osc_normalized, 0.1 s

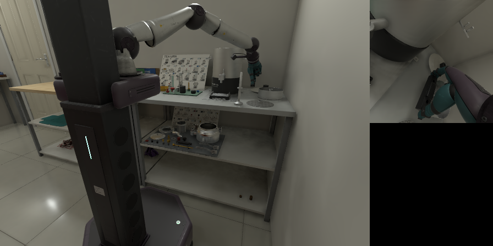R 691 -433 880, 0 -21 -98, 100 2 0, 96, tips 15 -9 124, 24 103 125, 7 102 125, -10 43 56, -22 42 51. Base. Camera -475 -471 1044, 85 37 -37, 39 -92 -2

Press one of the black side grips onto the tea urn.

[0.000, 0.000, 0.000, 0.000, 0.000, 0.000, -0.71, 0.000, 0.000, 0.000, 0.000, 0.000, 0.000, 0.000, 0.000, 0.000, 0.000, 0.000, 0.000, 0.000, 0.000, 0.000, 0.000, 0.000, 0.000]
